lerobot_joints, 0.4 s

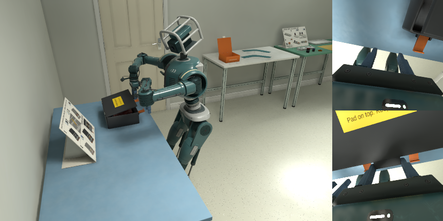R joints 85 67 -86 134 -95 90 -113, 335 -239 156, 5 0 -100, 0 -100 0, 70. L joints 86 9 -95 118 84 -87 108, 282 -31 123, 0 0 -100, -1 -100 0, 57. Torso joints 416. Base. Camera 657 1550 945, -27 -85 -46, -95 32 -3
{"right_j1.pos": 84.6, "right_j2.pos": 67.3, "right_j3.pos": -85.8, "right_j4.pos": 134.4, "right_j5.pos": -94.8, "right_j6.pos": 89.6, "right_j7.pos": -112.8, "right_grip.pos": 64, "left_j1.pos": 86.1, "left_j2.pos": 9.4, "left_j3.pos": -94.7, "left_j4.pos": 117.6, "left_j5.pos": 84.3, "left_j6.pos": -86.9, "left_j7.pos": 108.0, "left_grip.pos": 52, "t1.pos": 416.4, "forward.pos": 0.0, "left.pos": 0.0, "turn_left.pos": 0.0}

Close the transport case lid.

{"right_j1.pos": 80.5, "right_j2.pos": 67.2, "right_j3.pos": -88.1, "right_j4.pos": 133.8, "right_j5.pos": -98.3, "right_j6.pos": 86.7, "right_j7.pos": -113.1, "right_grip.pos": 60, "left_j1.pos": 86.2, "left_j2.pos": 9.4, "left_j3.pos": -94.7, "left_j4.pos": 117.7, "left_j5.pos": 84.3, "left_j6.pos": -86.9, "left_j7.pos": 108.1, "left_grip.pos": 52, "t1.pos": 416.5, "forward.pos": 0.0, "left.pos": 0.2, "turn_left.pos": 0.0}
